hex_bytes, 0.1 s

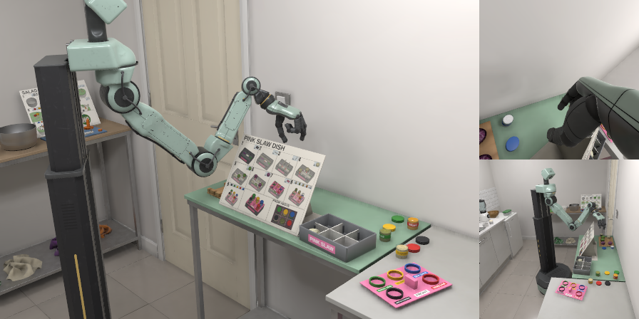R 187 625 2027, 16 99 1, 96 -16 -24, 30, tips 19 22 149, 19 89 150, 8 52 89, -13 49 79. Base. Camera 891, -1 33 94, 100 4 0

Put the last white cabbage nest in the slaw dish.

8CD75988F8158027EDBD8800800800800800800800800800800800800800800800
